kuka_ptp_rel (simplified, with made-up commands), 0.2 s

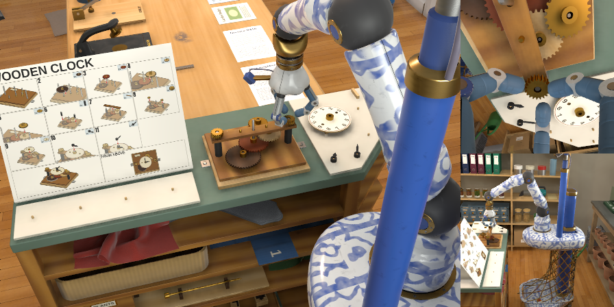R joints -41 25 -38 104 17 57 45, 493 83 1006, 0 -1 -100, 66 -75 1, 29, tips 0 -24 132, 16 12 131, -17 18 133. Torso joints 549. Base. Camera -460 484 1788, 73 -19 -65, -29 -95 -5

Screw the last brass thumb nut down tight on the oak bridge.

PTP_REL {A1 1.96, A2 -0.95, A3 0.96, A4 -1.41, A5 -1.32, A6 1.76, A7 -6.02}
GRIP(39.3)
SET_thumb({thumb_x 0.0, thumb_y -1.6, thumb_z 0.0})
SET_index({index_x 4.1, index_y 0.1, index_z 0.4})
SET_middle({middle_x -3.7, middle_y -2.7, middle_z 0.0})
